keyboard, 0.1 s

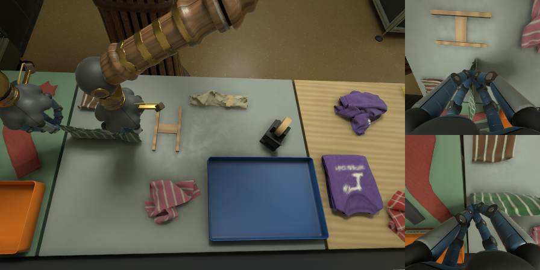R -439 663 293, 1 100 6, 71 4 -70, 0, tips 0 -7 182, 12 -1 180, -2 11 180, -11 1 181. L -189 662 293, 0 100 7, 73 5 -68, 0, tips 0 8 180, 9 -1 182, 1 -11 180, -12 1 180. Base. Camera 800, 6 93 37, 100 -7 0

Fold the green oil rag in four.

R> f5 s6 i2 L> f5 s6 i1 x1
